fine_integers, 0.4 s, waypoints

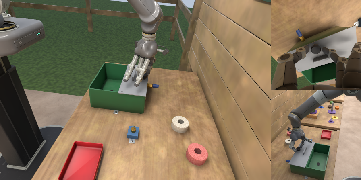R 676 105 152, 0 1 -100, -44 -90 0, 43, tips 0 -34 176, 30 122 159, 0 32 178, -30 121 161. Base. Camera 693 -637 565, -6 82 -58, 99 12 6
67567,10511,15209,-30543,7133,26,4263,0,-3428,17585,3034,12241,15909,0,3165,17792,-3034,12072,16053,0,0,0

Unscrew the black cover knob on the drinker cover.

67607,10559,14971,-26091,17498,-6,3330,0,-2712,17554,3034,12468,15686,0,2939,17772,-3034,12514,15717,-1,0,2
